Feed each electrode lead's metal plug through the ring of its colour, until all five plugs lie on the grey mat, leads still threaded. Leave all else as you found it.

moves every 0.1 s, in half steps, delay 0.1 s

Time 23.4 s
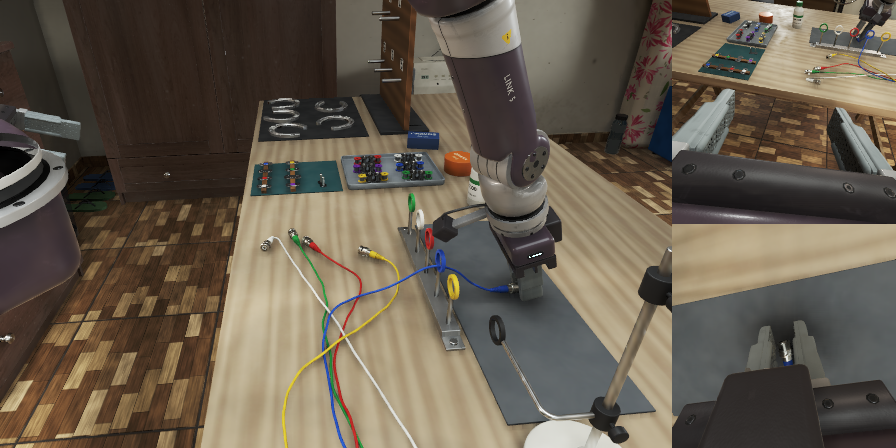C530 R562602382533592519510517402022e508493349 L398563419592532524522511403094e332481427

R486442499490474498500
R477424501486462496500
R469420504483450496500
R461428507482444495500
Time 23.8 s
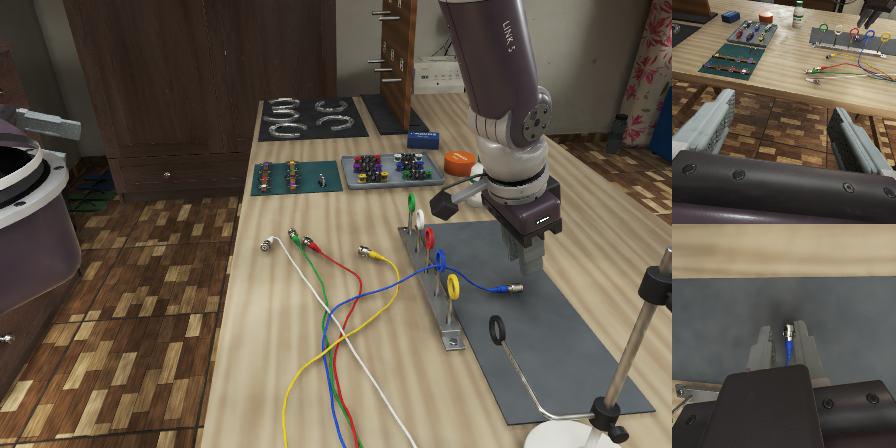C530 R559589382531593519531509405022e506482349 L398563419592532524522511403094e332481427

R455444513482442495500
R449462518483440493500
R445480522483440493500
R443492523485440492500
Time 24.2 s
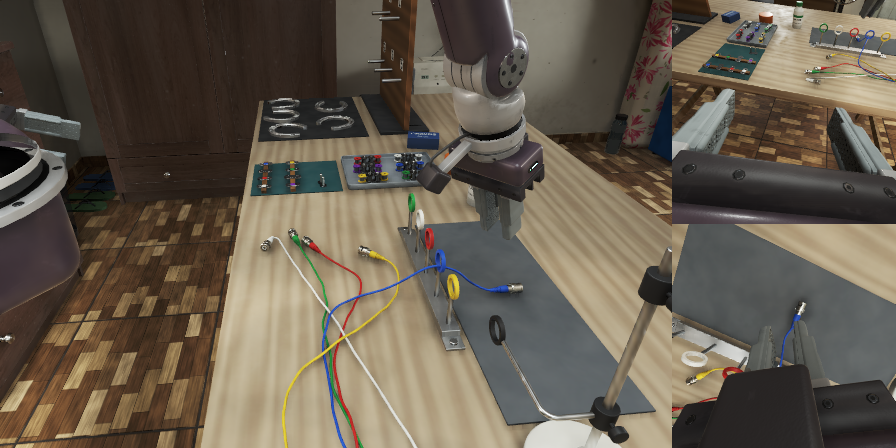C530 R549579385528594520568495427022e500470350 L398563419592532524522511403094e332481427

R442498525486440491500
R442500525486440491500
R443500523486440491500
R443498526486440491500
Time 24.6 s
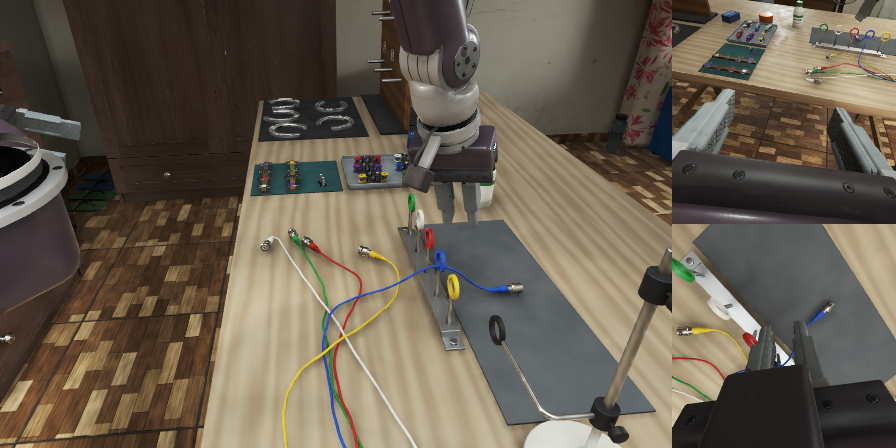C530 R537578390526594522592483464022e494466353 L398563419592532524522511403094e332481427

R443500526488442492500
R445500525489442491500
R445502525489440491500
R448504522488442492500
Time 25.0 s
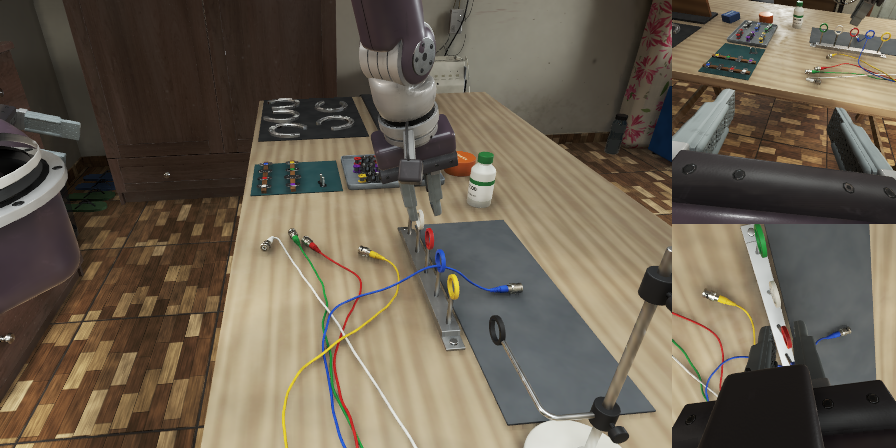C530 R525579396524594524596474507022e489464357 L398563419592532524522511403094e332481427

R452512521486440493500
R459522520485442495500
R469534516483442496500
R476544513482444500500
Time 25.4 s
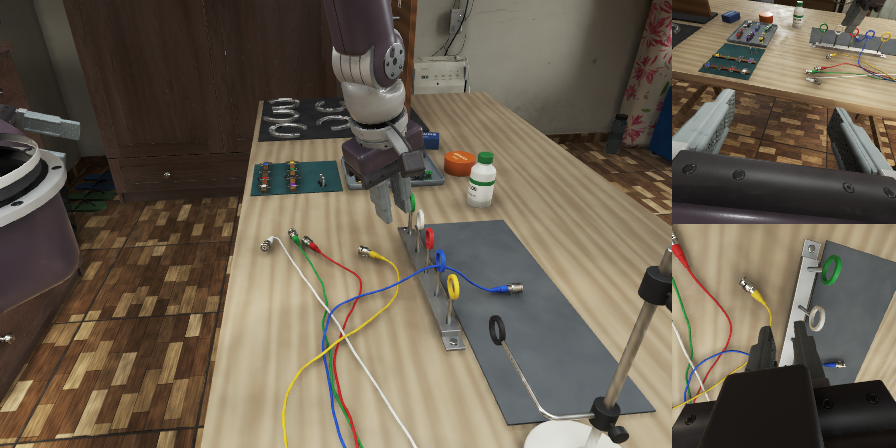C530 R516582400519596522582473550022e485466362 L398563419592532524522511403094e332481427

R485554508480448502500
R493556504480454504500
R500544500486466505500
R502528499493478504500
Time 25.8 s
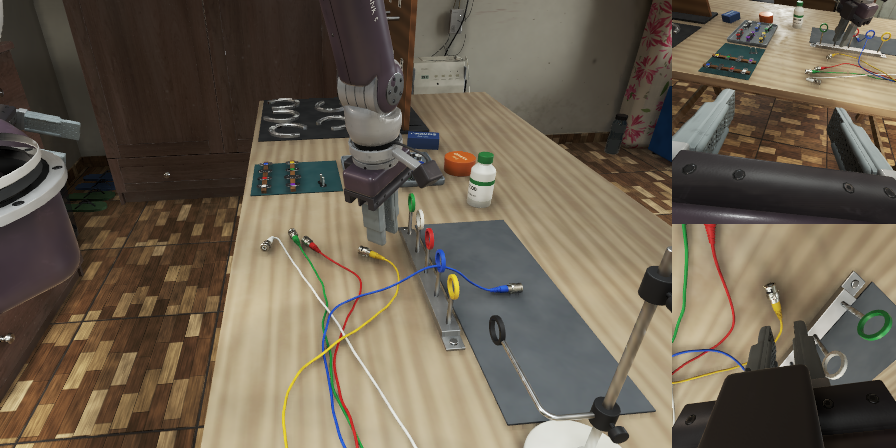C530 R513594402510599513559484579022e486476367 L398563419592532524522511403094e332481427

R502512499
R500502497500498500500
hold
hold
R500506500
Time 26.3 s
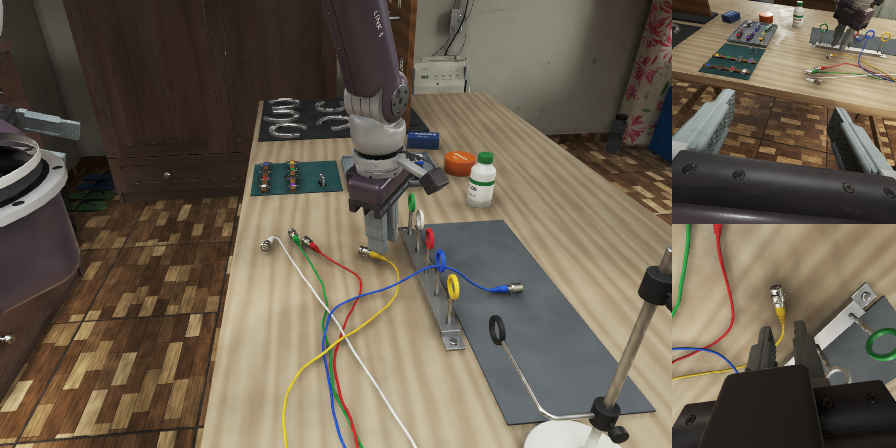C530 R514596402508599511554486583022e488480368 L398563419592532524522511403094e332481427

R500514500
R500524500
R500528500500498500500
R500524500
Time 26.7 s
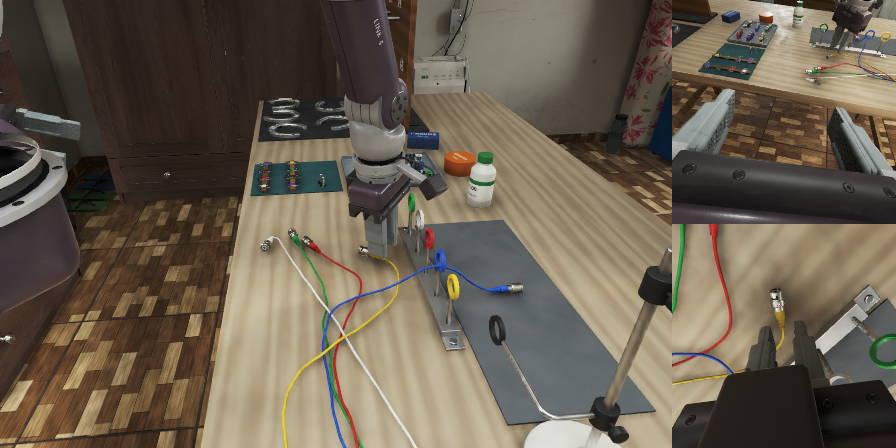C530 R514600402508599511554486583022e488483369 L398563419592532524522511403094e332481427

R502518499
R502510499
hold
hold
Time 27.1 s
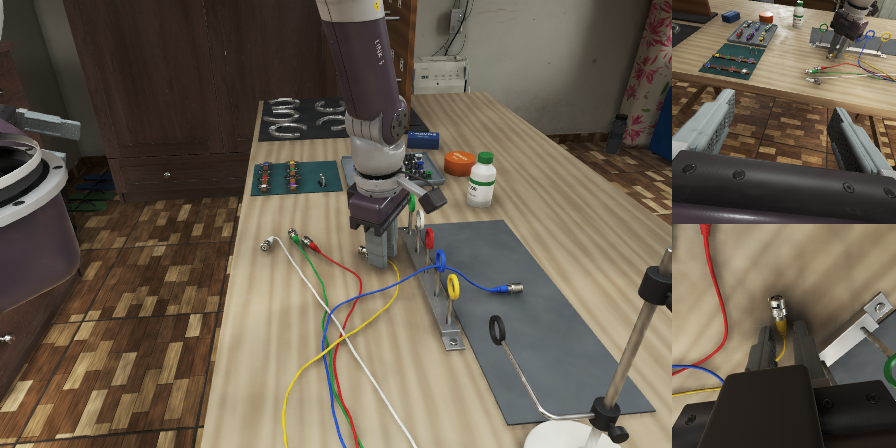C530 R514604403508599511553486584022e489487370 L398563419592532524522511403094e332481427

R499498498500500500479
hold
hold
R500498497
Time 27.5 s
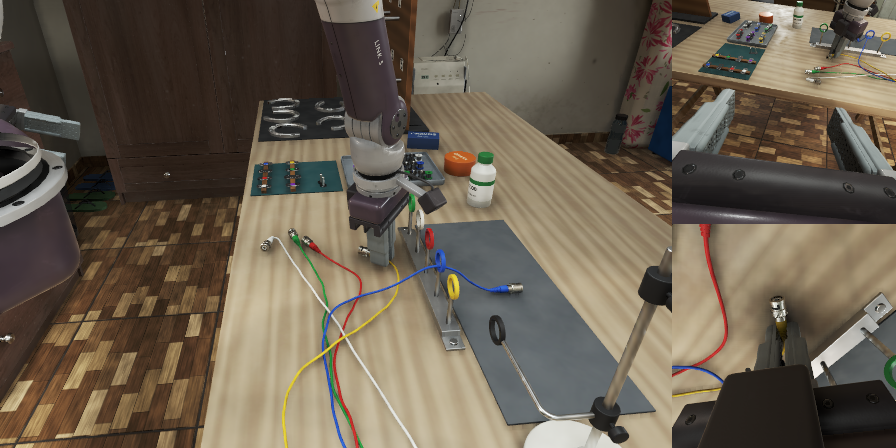C530 R514604403508599511553486584009e489487370 L398563419592532524522511403094e332481427

hold
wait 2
R500486497503504497500
R500470497509512495500
R499444498517522493500
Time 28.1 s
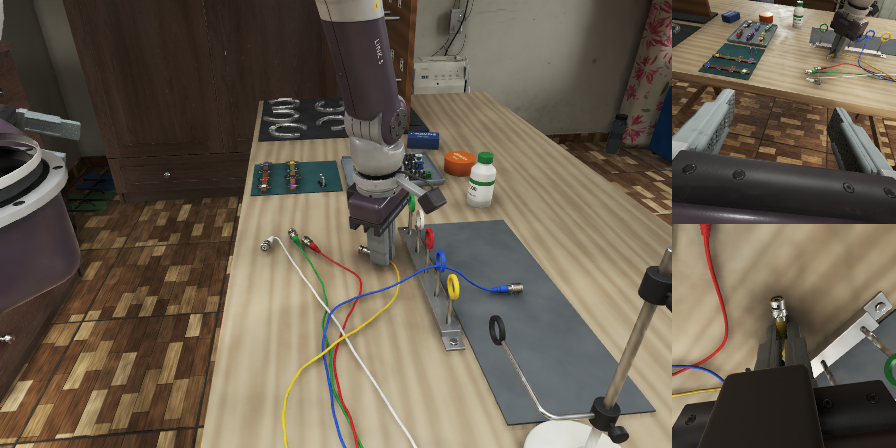C530 R514603403509599512554485583009e488486369 L398563419592532524522511403094e332481427

R499426496523532490500
R501426489523542493500
R498438480521550500500
R498462470516556510500
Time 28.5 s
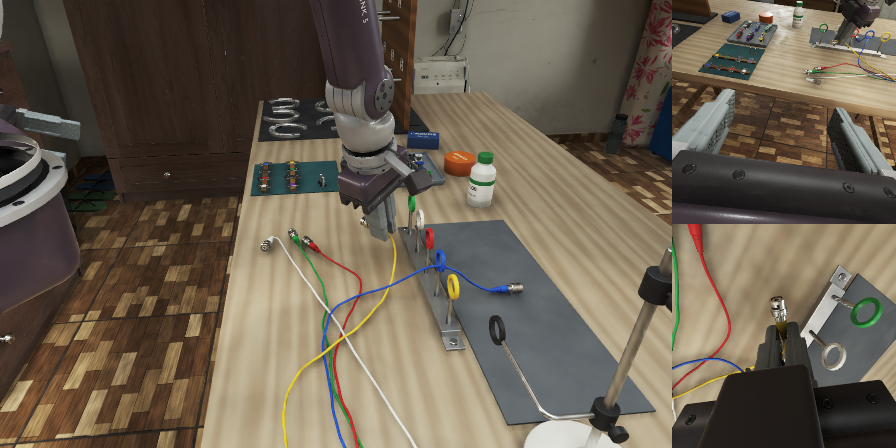C530 R514590402519595523569470566009e485472365 L398563419592532524522511403094e332481427

R498484464510556515500
R498496462507556517500
R498500459506558519500
R497502457505558517500
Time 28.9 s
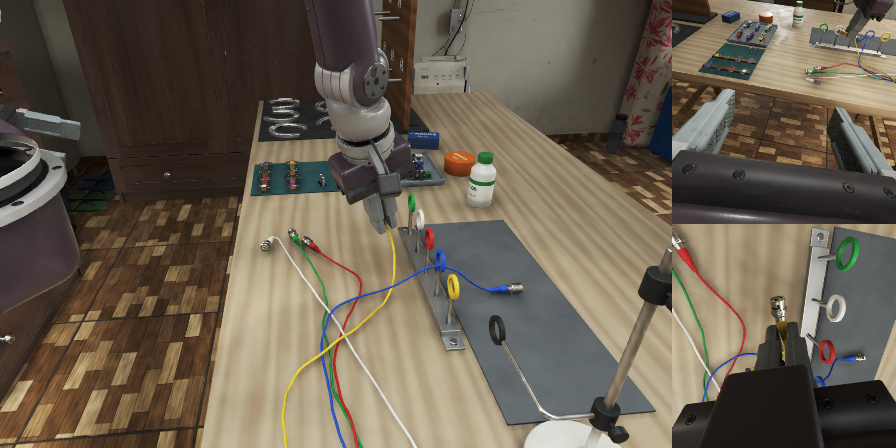C530 R513585395521595524591472530009e484467360 L398563419592532524522511403094e332481427

R498500459506556516500
R498500459505556514500
R497500457505556514500
R496502459505558514500
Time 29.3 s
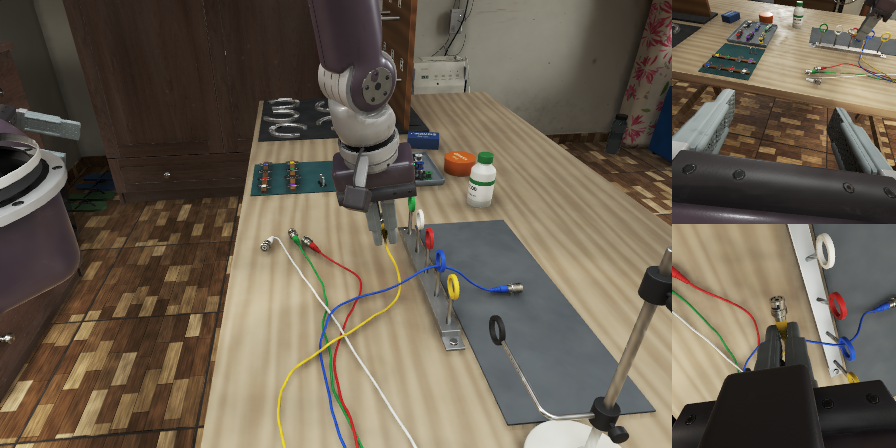C530 R513585387519596519598484488009e485466356 L398563419592532524522511403094e332481427

R497502460503558513500
R497502460502556514500
R497500460503556513500
R496500459502558511500
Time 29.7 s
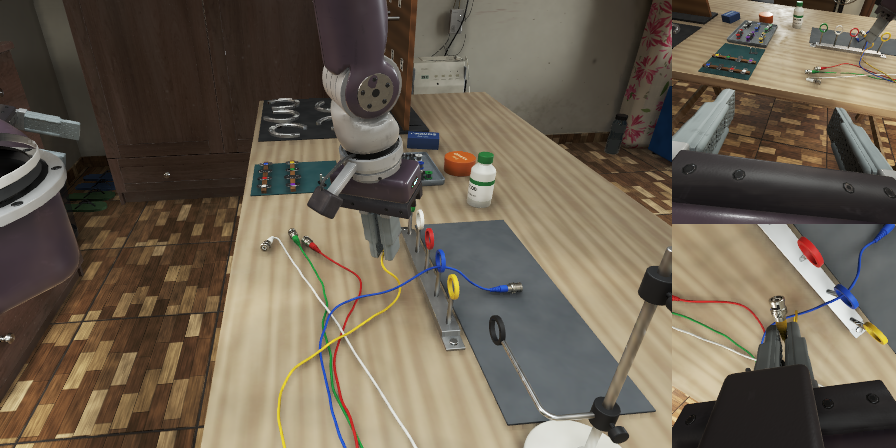C530 R512585379516598515585494447009e487464354 L398563419592532524522511403094e332481427

R496500459502558511500e521492497
R497502460502558511500e517496493
R498502462501558510500
R497502460501558510500
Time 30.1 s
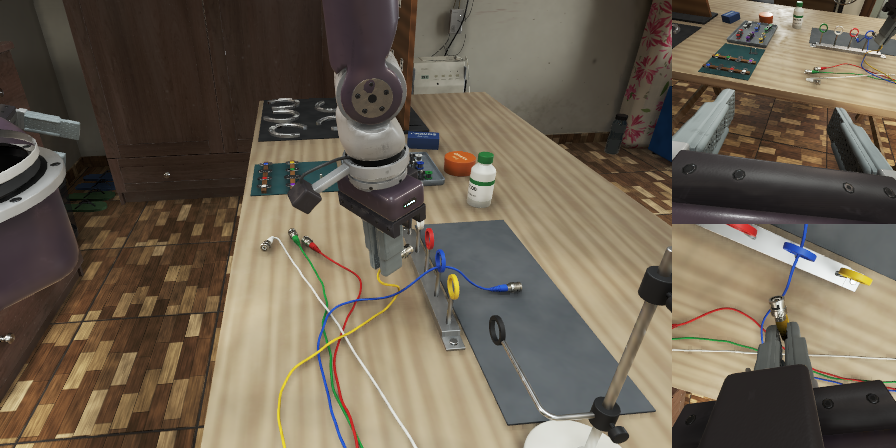C530 R512586371513599510555502417009e490463352 L398563419592532524522511403094e332481427

R502502463496556511500
R515506471489546518500
R527512476484534524500e524528487
R533512489481520524500e505538482
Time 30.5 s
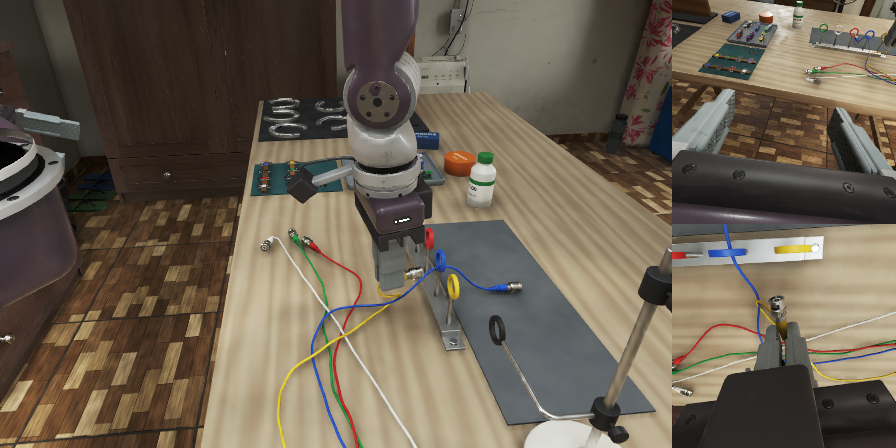C530 R513586364507600505519504402009e498461352 L398563419592532524522511403094e332481427

R534506484477512520500
R524496476480506510500
R511492491
hold
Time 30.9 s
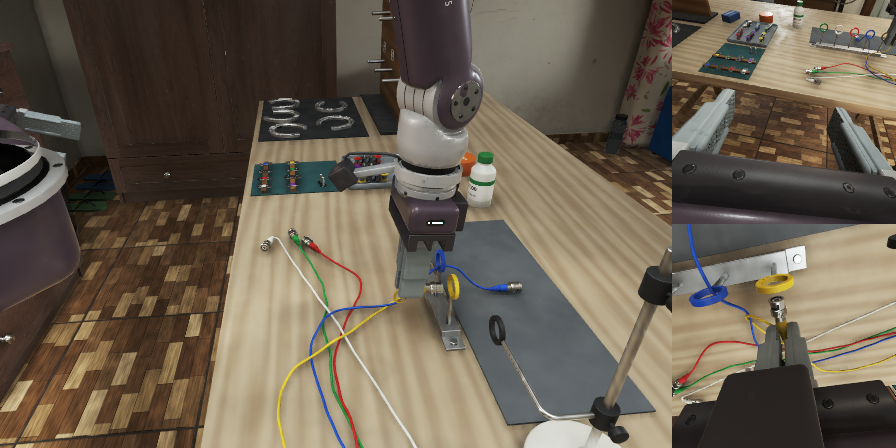C530 R518588363493600496510497401009e499467349 L398563419592532524522511403094e332480427

hold
hold
hold
R504500499505500496500
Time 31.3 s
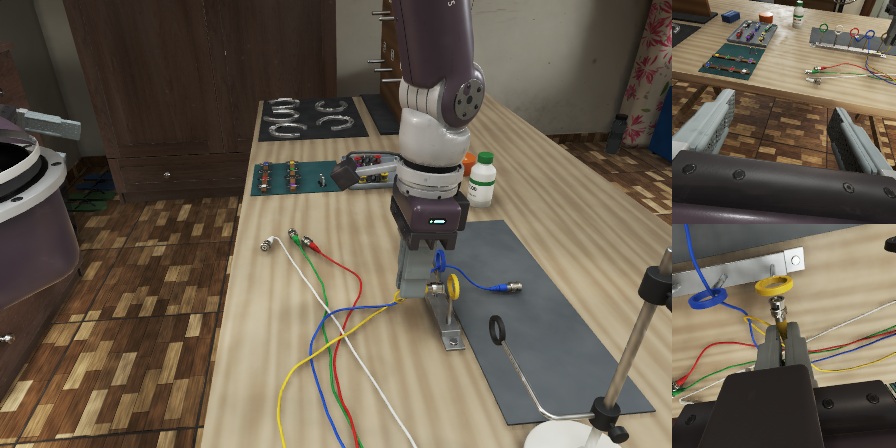C530 R518588363493600495510496401009e499468350 L398563419592532524522511403094e332481427

R511502501509500489500
R521504500513500481500
R530506501516498476500
R531506502517498474500
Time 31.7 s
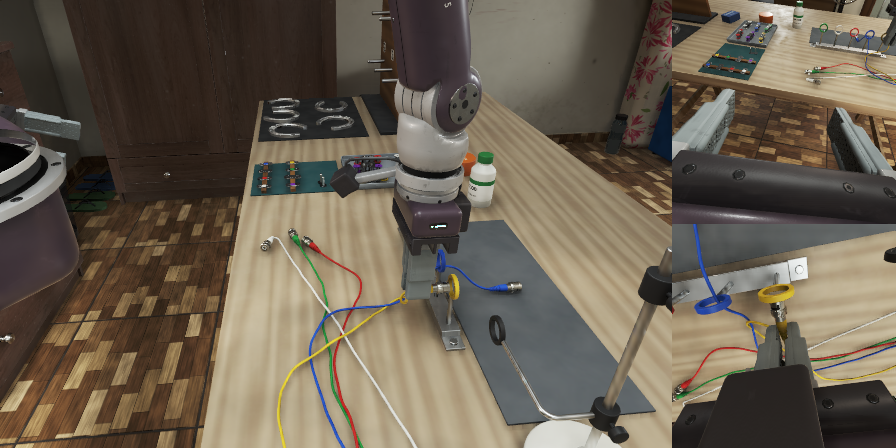C530 R520589363501600500510500401009e499467348 L398563419592532524522511403094e332481427

R527506500514498477500
R516502500505498490500
R504498499494500508500
R500496497487502522500
